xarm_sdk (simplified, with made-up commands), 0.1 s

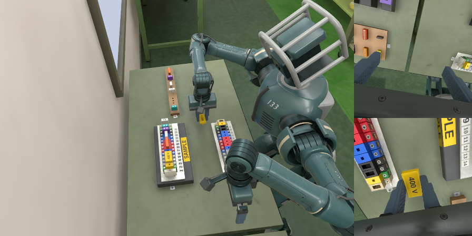R 357 -74 109, 0 0 -100, 100 0 0, 26. L 338 401 279, 0 -1 -100, -1 -100 1, 110. Base. Camera 481 772 1028, -1 -68 -73, -99 9 -7
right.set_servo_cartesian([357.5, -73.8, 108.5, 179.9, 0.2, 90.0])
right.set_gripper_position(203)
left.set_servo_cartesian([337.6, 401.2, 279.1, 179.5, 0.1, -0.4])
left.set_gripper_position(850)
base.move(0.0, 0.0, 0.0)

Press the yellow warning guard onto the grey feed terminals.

right.set_servo_cartesian([331.1, -23.1, 108.5, 180.0, 0.0, 90.1])
right.set_gripper_position(122)
left.set_servo_cartesian([337.7, 401.4, 279.1, 179.5, 0.1, -0.4])
base.move(0.0, -0.1, 0.0)
